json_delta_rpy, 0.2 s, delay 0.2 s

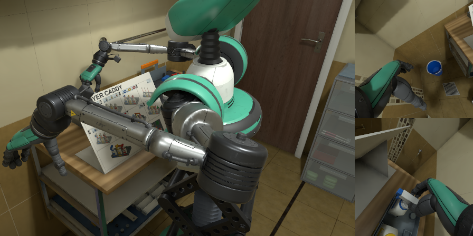R 595 -183 174, -1 0 -100, 32 95 0, 14, tips 15 32 124, 23 61 125, 5 61 125, -10 42 56, -22 41 51. L 300 438 335, -1 0 -100, -100 0 1, 96, tips 15 12 123, 21 -106 124, 4 -106 125, -12 -107 122, -28 -104 102. Base. Camera -162 834 797, 27 -81 -52, -94 -34 4

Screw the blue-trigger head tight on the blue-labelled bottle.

{"right": {"position": {"x": 0.8, "y": -0.1, "z": 2.0}, "rotation": {"roll": 0.2, "pitch": -0.2, "yaw": -5.6}, "grip": 0.00}}
